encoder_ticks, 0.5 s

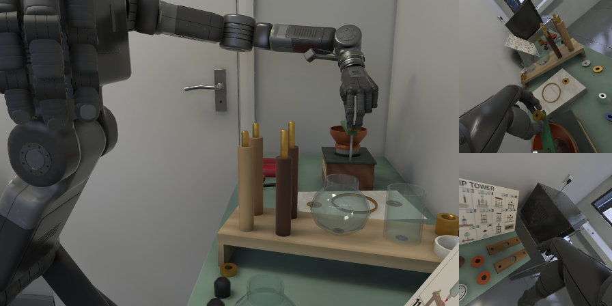R joints 115 102 -95 132 -119 104 -100, 288 -501 348, 0 0 -100, 50 -87 0, 96, tips 15 -12 123, 21 106 124, 4 106 125, -13 107 122, -28 104 102. L joints 76 34 -80 49 119 -71 -79, 587 219 187, 4 -5 -100, -11 99 -6, 19, tips 15 -29 125, 24 -63 126, 6 -63 126, -10 -40 66, -21 -39 60. Torso joints 372. Base. Camera 440 -759 377, -15 95 -26, 99 15 -3
3354,3213,965,3544,690,3236,907,96,15,-12,123,21,106,124,4,106,125,-13,107,122,-28,104,102,2918,2437,1138,2605,3404,1242,1149,19,15,-29,125,24,-63,126,6,-63,126,-10,-40,66,-21,-39,60,372,0,0,2048

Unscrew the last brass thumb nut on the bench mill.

3353,3213,964,3544,689,3234,908,96,15,-12,123,21,106,124,4,106,125,-13,107,122,-28,104,102,2961,2550,1013,2853,3299,1524,1565,1,17,-49,118,22,-54,122,6,-54,121,-9,-40,61,-20,-40,55,372,0,0,2048
